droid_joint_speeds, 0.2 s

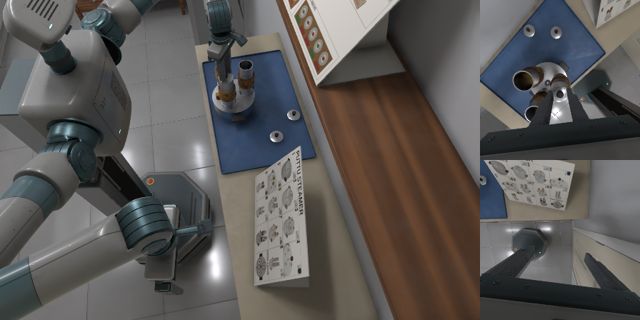R joints 12 120 4 120 -56 89 -152, 370 -475 474, 0 0 -100, 0 -100 0, 128. L joints 102 53 -96 132 -82 88 -127, 453 235 292, 0 0 -100, -43 -90 0, 35. Torso joints 847. Base. Camera 531 -618 1209, -3 47 -88, 100 -1 -4

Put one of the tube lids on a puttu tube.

[0.00, 0.00, 0.00, 0.00, 0.00, 0.00, 0.00, 0.00, 0.00, 0.01, 0.00, -0.01, 0.00, 0.01, -0.02, 0.73, 0.000, 0.000, 0.000, 0.00]
